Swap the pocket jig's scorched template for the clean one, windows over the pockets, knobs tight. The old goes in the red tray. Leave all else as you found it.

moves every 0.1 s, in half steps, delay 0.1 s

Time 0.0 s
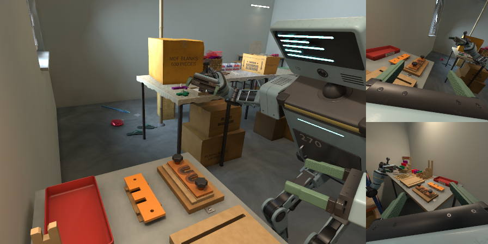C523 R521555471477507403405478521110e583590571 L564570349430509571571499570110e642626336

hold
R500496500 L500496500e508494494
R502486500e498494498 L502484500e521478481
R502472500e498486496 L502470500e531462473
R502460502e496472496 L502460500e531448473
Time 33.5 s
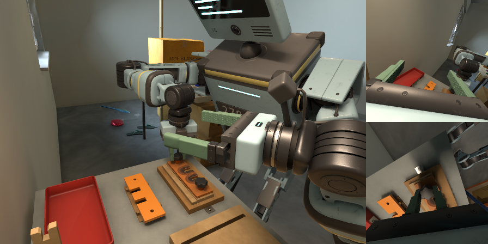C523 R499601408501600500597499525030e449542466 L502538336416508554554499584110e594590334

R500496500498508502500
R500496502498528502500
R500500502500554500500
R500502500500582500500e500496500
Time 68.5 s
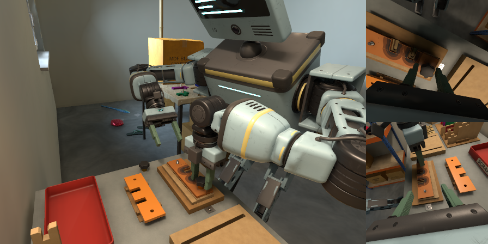C523 R493588413539560430413500451070e449553525 L517601377500600500556500417043e575551325

L500500500498612500500e502492498
L500500498500606500500
L500500500500566500500
L500500500500524500500
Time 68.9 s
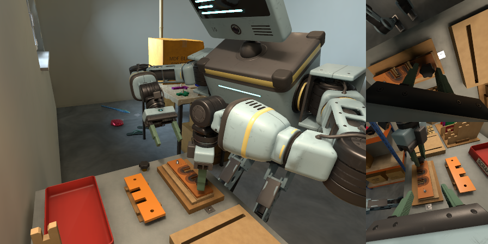C523 R493588413539560430413500451070e449553525 L517601377500600500478500403043e575550325

hold
L500500500500500500478
hold
hold
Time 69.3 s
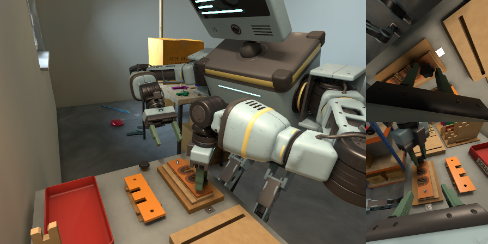C523 R493588413539560430413500451070e449553525 L517601377500600500467500405032e575550325

hold
L500500500500496500500
L500500500500478500500
L500500500500456500500
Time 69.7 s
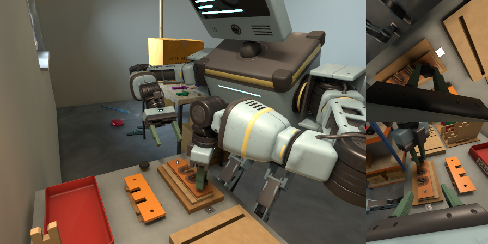C523 R493588413539560430413500451070e449553525 L517601376500600500470500405030e575550325

L500500500500426500500
L500500500500404500500e496498502
L500500500502394500500
L500500500502392500500
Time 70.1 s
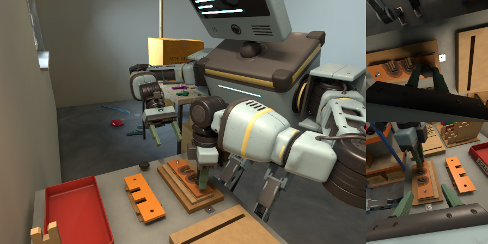C523 R493588413539560430413500451070e449553525 L517601376500600500518500402030e575550325

L500498500502390500500
L500498500502390500500
L500498500502390500500
L500498500502390502500e502502500
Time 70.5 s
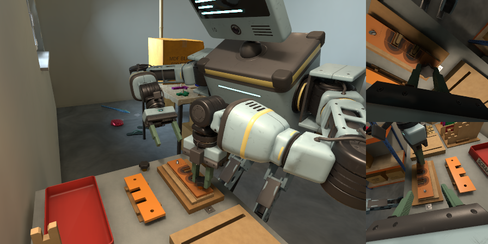C523 R493588413539560430413500451070e449553525 L517601376500600499583499444030e575551326

L500498500502390502500
L500498500502390502500
L498498500502390502500
L498498500502390502500e504504498
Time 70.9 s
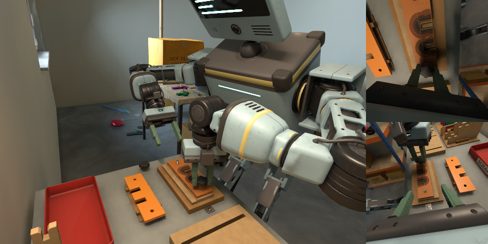C523 R493588413539560430413500451070e449553525 L517601376501600499598499521030e574552326

L498498500502390504500
L500498500502390504500
L498498500502390504500
L498498500502390502500
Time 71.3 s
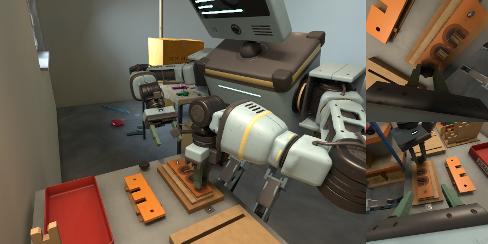C523 R493588413539560430413500451070e449553525 L517601376501600499552500585030e574554326

L498496500502390502500e504502498
L498496500500392502500
L498496500500392502500
L498496500500390504500
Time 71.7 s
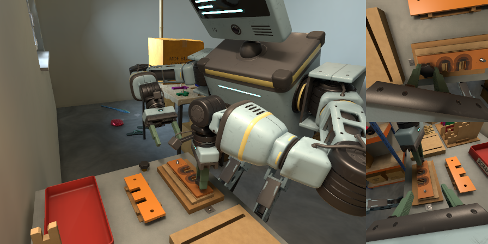C523 R493588413539560430413500451070e449553525 L517601377501600500466501594030e574556327

L498496500500390502500
L500496500500390502500
L500496500500390502500e502504500
L500496500500398502500
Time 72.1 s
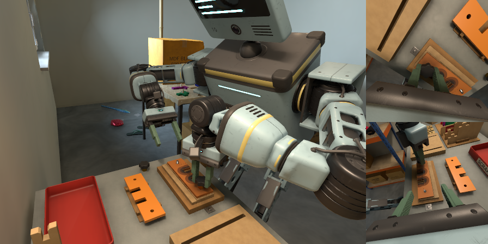C523 R493588413539560430413500451070e449553525 L517601377501600500413501548030e574558327

L500498500500436502500
hold
L500500500500496500500
hold
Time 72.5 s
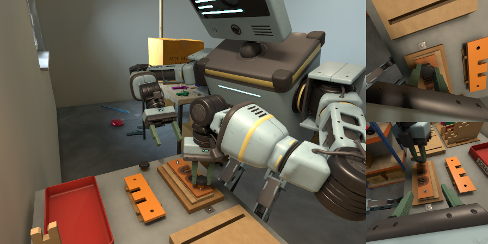C523 R493588413539560430413500451070e449553525 L517600377500600500400500502030e575558327

hold
R508502490 L500492500e498484498
R517504477 L500480498e498470496
R532508457 L506466492e506460492
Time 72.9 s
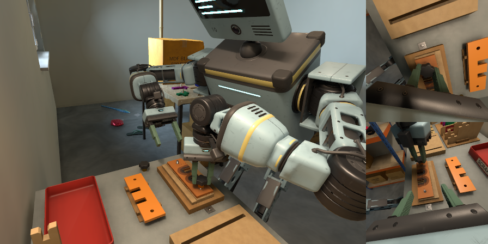C523 R493588412539560430413500451070e448554524 L517600377500600500400500502030e575557327

R546512438 L513456481e518464487
R557516424 L530468455e549476476
R557516424 L547486428
R546518438 L557494414
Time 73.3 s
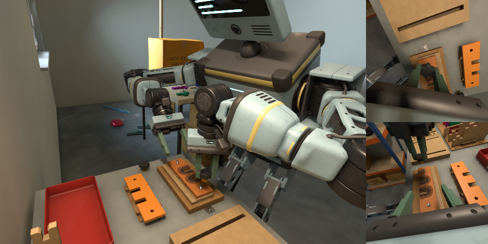C523 R502591400539560431413500451070e445558507 L520592372500600500400500502030e579550324

R529518463 L557496414
R513520483 L553496420
R504518496 L547496426
R500514500 L534496447
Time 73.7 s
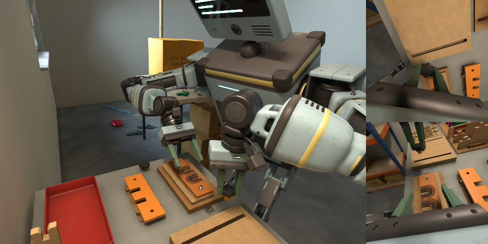C523 R510595391539560431413500451070e446565494 L533591352500600500400500502030e604549318

R498508500 L523498465
L509500484
L502500496
hold
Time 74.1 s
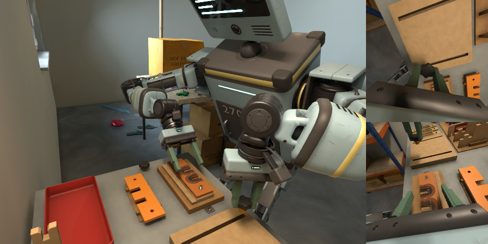C523 R509597391539560431413500451070e446566494 L538591345500600500400500502030e609549318

hold
R498510502
R498520502e500504504
R498528500e502508504
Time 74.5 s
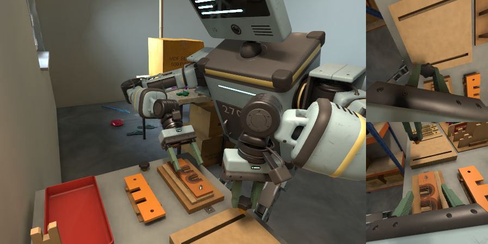C523 R509598391539560431413500451070e446566494 L538591346500600500400500502030e608549318

R500530500500500500497e504512504
R500526500
R500520500500500500477
R500510500
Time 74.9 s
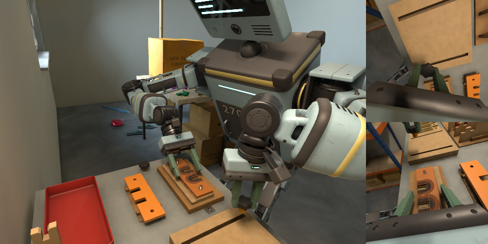C523 R509604391539560431413500451061e447568495 L538591346500600500400500502030e608549318

hold
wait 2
R500496500
R500488500
R500476500
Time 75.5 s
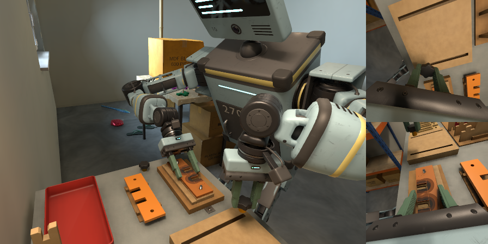C523 R509604391539560430413500451055e447568495 L538591346500600500400500502030e608549318

R500470500
R494460498
R482452491
R451466474500504500500
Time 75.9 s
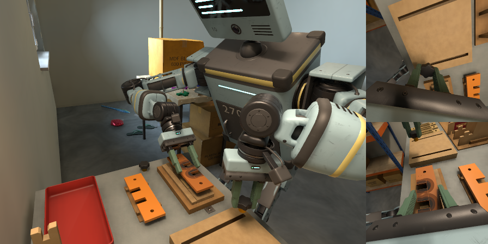C523 R508598391539560430413500451055e446565494 L538591346500600500400500502030e608549318

R418486455500508500500e494472492
R398496444500508498500e494476490
R392498442500508500500e497486484
R392500442500510500500e501496478
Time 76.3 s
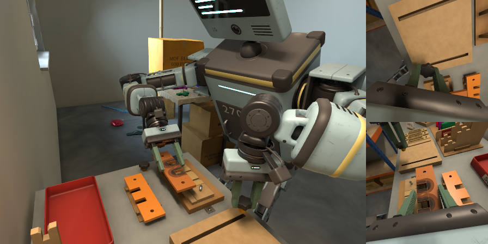C523 R490594381536560429411501455055e445559492 L538591346500600500400500502030e608549318

R394500442498510500500e503500470
R394502442498510500500
R392502442500510502500
R392500442500510502500
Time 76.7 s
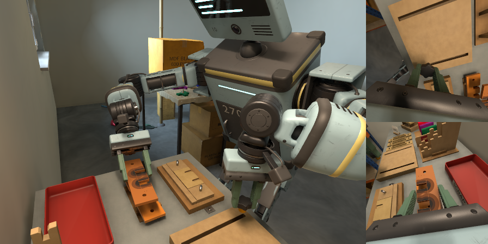C523 R468594368531560426408500461055e446560484 L538591346500600500400500502030e608549318

R396500444500510500500
R400502448500510500500
R410506452500508500500
R437512465500506502500
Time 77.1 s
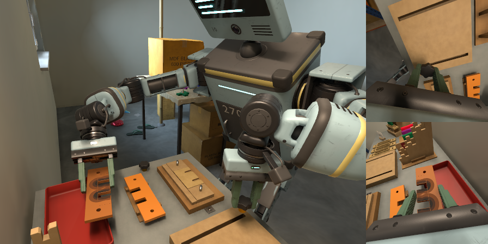C523 R448594358527560425406501466055e448561475 L537591346500600500400500502030e608549318

R465520479500504502500
R484522493
R494520498500502500500
R500514500
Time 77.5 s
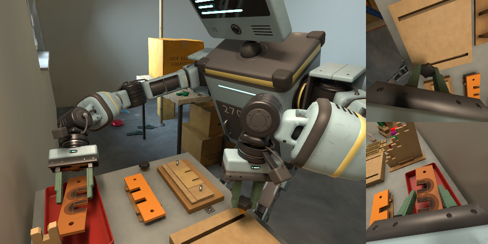C523 R438598353524560424405500469055e451563466 L538591346500600500400500502030e608549318

R502508500
hold
hold
R500500500
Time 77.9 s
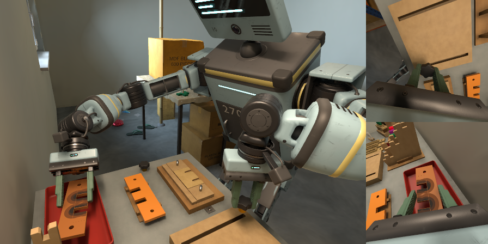C523 R438600352524560424405500470055e452564466 L538591346500600500400500502030e608549318

hold
R500502500
R498508498
R498518496
R498532496
R498542498
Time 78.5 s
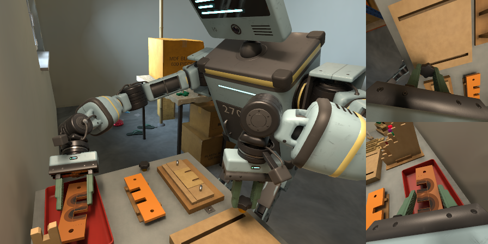C523 R438602352524560424405500470055e452565466 L538591346500600500400500502030e608549318

R498536500
R498526500
R500518500
R500512500500500500512
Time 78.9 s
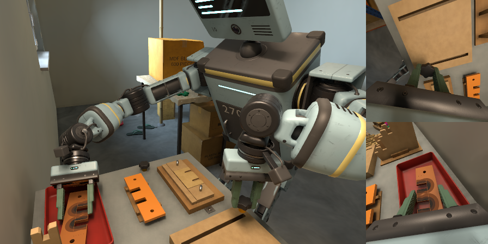C523 R438610352524560424405500470055e454568464 L538591346500600500400500502030e608549318

R500506500
hold
hold
hold
R500488500
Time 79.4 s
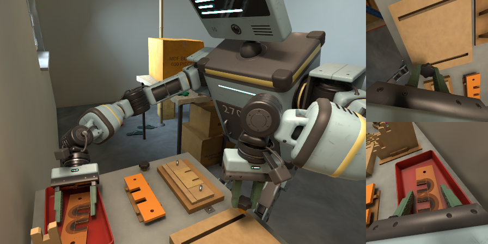C523 R438611352524560424405500470067e455569464 L538591346500600500400500502030e608549318

R500472500
R500446502
R508432506506498502503
R539444518525496513500
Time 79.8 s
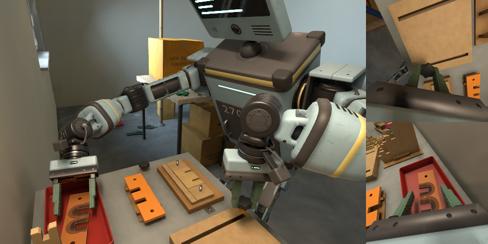C523 R438601352524561425405500469070e452564465 L537591346500600500400500502030e608549318

R572472537545492522500
R592492552557490528500e490410488
R596502558563488530504
R596504560565486527500
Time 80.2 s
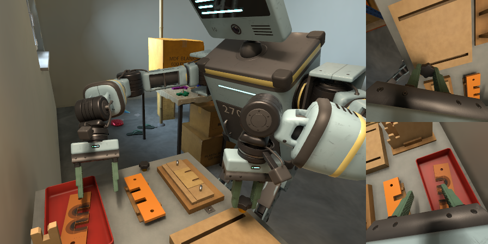C523 R456597362514588455408495462074e450546464 L538591346500600500400500502030e608549318

R594504558565486525500
R580504549555488520500
R564504537543490514500
R541512524528494509500
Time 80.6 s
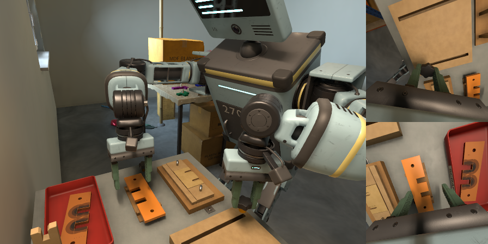C523 R473598373502600493412498452074e456537452 L538591346500600500400500502030e608549318

R521522513516498503500
R506524506
R502520502
R500512500500498500500
